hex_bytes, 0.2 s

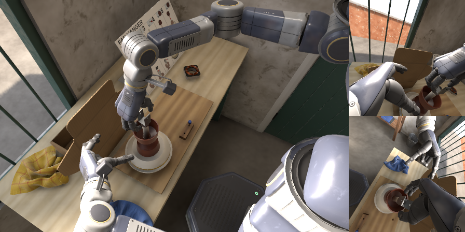R -77 603 377, 22 94 27, -59 35 -73, 50, tips 15 14 124, 24 79 125, 6 79 125, -10 42 64, -22 39 57. L -157 607 274, 39 57 72, 88 0 -48, 96, tips 15 12 123, 24 -105 124, 6 -106 126, -10 -40 66, -22 -39 60. Base. Camera 910, 3 84 54, 100 -3 0

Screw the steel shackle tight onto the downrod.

80E7FB80C80E6182BE79B8008008008008008008008008008047F480C800800800800800800800800800000800800800800800800800800800800800800800800800800800800
